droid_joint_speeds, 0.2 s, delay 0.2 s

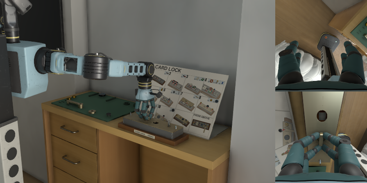R joints 79 115 -89 109 -91 81 4, 271 -565 72, -3 -3 -100, -98 18 2, 5, tips 19 -10 131, 19 11 131, -19 7 129, -19 -5 129. L joints 132 86 -99 134 -64 111 -15, 298 301 257, 0 0 -100, 39 -92 0, 112, tips 19 66 131, 19 -66 131, -19 -66 131, -19 66 131. Torso joints 653. Base. Camera -1067 -1218 613, 85 44 -27, 46 -89 0

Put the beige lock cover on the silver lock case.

[0.00, 0.00, 0.00, 0.01, 0.00, 0.00, 0.00, 0.88, 0.000, 0.000, 0.000, 0.000, -0.005, -0.005, 0.000, 0.000, 0.000, 0.000, 0.000, 0.000, 0.00, 0.00, 0.00, 0.00, 0.00, 0.00, 0.00, 0.00, 0.000, 0.000, 0.000, 0.000, 0.000, 0.000, 0.000, 0.000, 0.000, 0.000, 0.000, 0.000, 0.000, 0.000, 0.000, 0.00]
